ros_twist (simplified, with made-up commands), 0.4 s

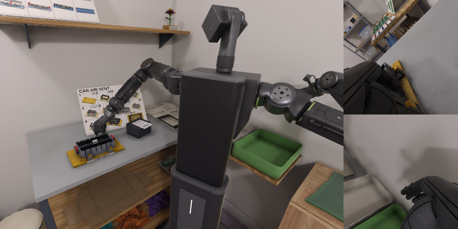R 324 -267 308, -11 51 -85, 98 18 -2, 81, tips 13 -10 103, 18 89 104, 3 90 105, -11 90 102, -24 88 86. L -86 621 59, -9 1 -100, 94 -34 -9, 10, tips 13 -23 104, 13 -55 105, 5 -35 60, -9 -33 53, -18 -32 48. Base. Camera -657 -159 578, 81 44 -40, 49 -87 4

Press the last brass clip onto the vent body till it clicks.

right_twist: {linear: {x: 0.000, y: 0.000, z: 0.000}, angular: {x: 0.00, y: 0.00, z: 0.00}}
right_gripper: {position: 0.081}
right_thumb: {thumb_x: 0.000, thumb_y: 0.000, thumb_z: 0.000}
right_index: {index_x: 0.000, index_y: 0.000, index_z: 0.000}
right_middle: {middle_x: 0.000, middle_y: 0.000, middle_z: 0.000}
right_ring: {ring_x: 0.000, ring_y: 0.000, ring_z: 0.000}
right_little: {little_x: 0.000, little_y: 0.000, little_z: 0.000}
left_twist: {linear: {x: 0.037, y: -0.014, z: 0.003}, angular: {x: 0.00, y: 0.00, z: 0.00}}
left_gripper: {position: 0.010}
left_thumb: {thumb_x: 0.000, thumb_y: 0.000, thumb_z: 0.000}
left_index: {index_x: 0.000, index_y: 0.000, index_z: 0.000}
left_middle: {middle_x: 0.000, middle_y: -0.002, middle_z: 0.003}
left_ring: {ring_x: 0.000, ring_y: 0.000, ring_z: 0.002}
left_little: {little_x: -0.001, little_y: 0.000, little_z: 0.003}
cmd_vel: {linear: {x: 0.000, y: 0.000}, angular: {z: 0.000}}
